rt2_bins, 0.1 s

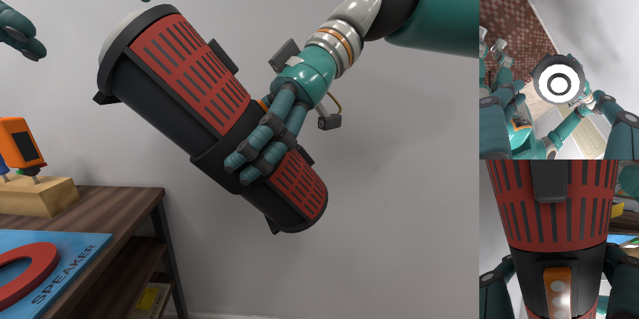R 411 -45 1006, 0 71 -70, -100 0 0, 104, tips 0 -61 146, 12 60 147, -12 60 147. L 413 90 1152, 1 -67 -74, 65 -56 51, 106, tips 0 62 145, 12 -61 147, -12 -61 147. Base. Head -9 23. Camera 200 -15 1078, 91 -15 -39, -16 -99 0

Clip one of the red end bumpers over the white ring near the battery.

0 128 128 127 128 128 126 75 128 128 128 128 128 128 128 128 128 128 136 124 134 141 144 6 128 130 127 128 128 128 128 128 128 128 128 128 128 128
